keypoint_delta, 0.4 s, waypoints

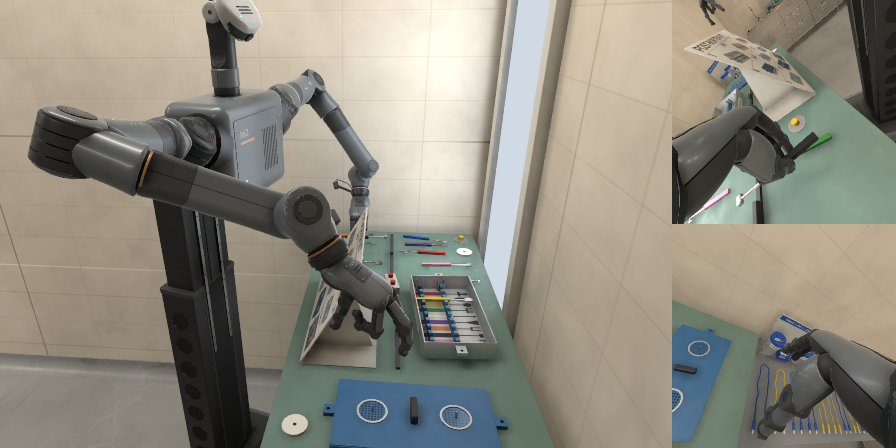R 48 461 617, 0 100 1, 90 0 -45, 96, tips 17 -13 122, 29 106 123, 6 107 125, -13 40 66. L 62 719 1530, 0 100 0, 2 0 100, 7, tips 17 -34 123, 24 -58 124, 6 -56 124, -13 -42 57. Base. Camera 810, 0 40 91, 100 1 0

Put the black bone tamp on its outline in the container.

R501500499499501500499501500t500500500i500500500m500500500r500500500 L562464363502501491500501505t501484495i499508497m500509496r500501500 B500500500
